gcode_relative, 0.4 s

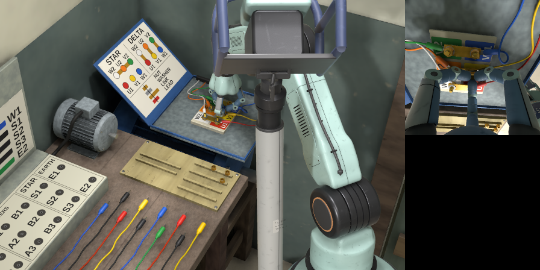R 557 32 29, 1 0 -100, -96 -29 -1, 8, tips 0 -12 132, 10 6 132, -11 6 132. Base. Camera -847 685 1344, 68 -28 -67, -37 -93 2

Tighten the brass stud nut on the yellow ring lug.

G91 G1 X0.0 Y0.0 Z0.0 A-0.5 B0.0 C34.2 S14.3
M100 (thumb) 0.0 -5.2 0.1
M100 (index) 4.0 3.0 1.1
M100 (middle) -5.0 3.0 1.1
